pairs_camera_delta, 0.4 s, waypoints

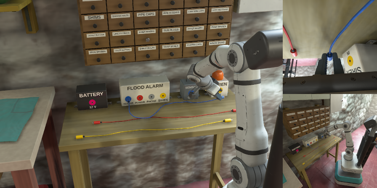R 386 14 1426, 62 49 62, -46 -41 79, 13. Base. Camera 694, -3 -90 -44

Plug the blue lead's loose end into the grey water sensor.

position x=-35 y=-16 z=-33 rotation rx=-1.5 ry=-23.7 rz=-12.4 grip=-12 | base forward=+0 left=+0 turn_left=+0.0
